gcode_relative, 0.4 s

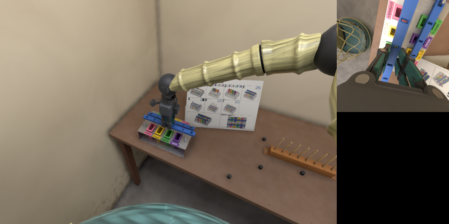R 616 225 176, -1 1 -100, 100 -6 -1, 21. Base. Camera 126 30 780, 66 26 -71, 37 -93 0

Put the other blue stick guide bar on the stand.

G91 G1 X3.3 Y16.7 Z-18.1 A0.0 B0.0 C0.0 S11.5
